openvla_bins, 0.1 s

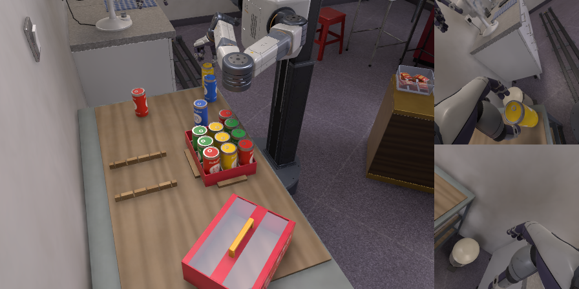R -286 -624 1496, 0 75 66, -94 23 -26, 96, tips 15 -12 123, 21 106 124, 4 106 125, -13 107 122, -28 104 102. L -43 -362 1452, 1 75 66, 71 46 -54, 63, tips 15 -8 124, 23 -86 126, 6 -86 125, -10 -40 66, -21 -39 60. Camera 1649, 0 -75 -66

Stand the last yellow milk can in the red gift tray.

128 128 128 128 128 128 255 128 128 128 128 128 128 128 128 128 128 128 128 128 128 128 128 133 132 128 128 128 145 128 132 128 128 126 128 128 126 128 128 128 129 128 129 129
